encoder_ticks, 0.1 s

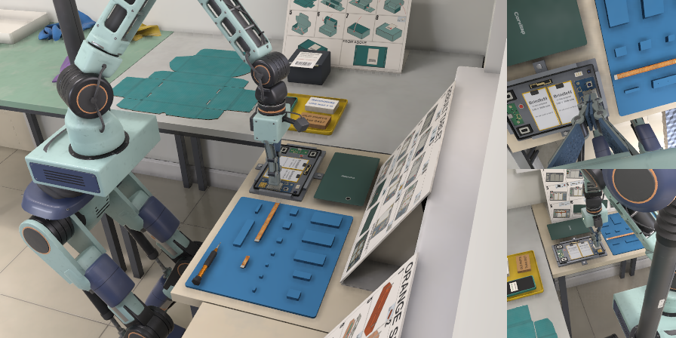R joints -54 38 -47 115 35 44 -14, 451 104 818, 0 -7 -100, 1 -100 7, 0. Torso joints 282. Base. Camera 889 -959 1642, -35 75 -57, 93 37 -8
1434,2479,1510,3355,2442,2547,1887,0,282,0,0,2048

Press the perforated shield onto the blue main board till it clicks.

1483,2462,1545,3369,2479,2531,1833,0,282,0,0,2048
